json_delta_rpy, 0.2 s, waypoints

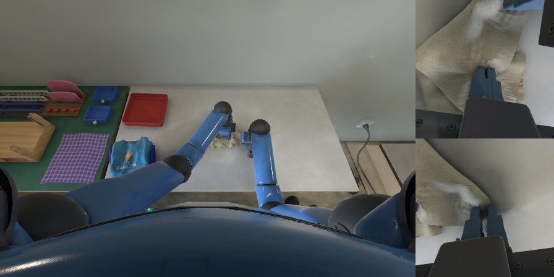R 484 -205 16, 18 -1 -98, -4 -100 0, 11. L 524 -106 18, -4 -20 -98, -98 21 -1, 2. Base. Camera 92 1 813, 47 0 -88, 1 -100 0

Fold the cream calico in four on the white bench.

{"right": {"position": {"x": -0.8, "y": 1.7, "z": -8.3}, "rotation": {"roll": 0.1, "pitch": 0.4, "yaw": 0.1}, "grip": 0.08}, "left": {"position": {"x": 0.2, "y": 0.2, "z": -3.4}, "rotation": {"roll": 0.1, "pitch": 0.4, "yaw": -0.1}, "grip": 0.04}, "base": {"forward": 0.0, "left": 0.1, "turn_left": 0.0}}
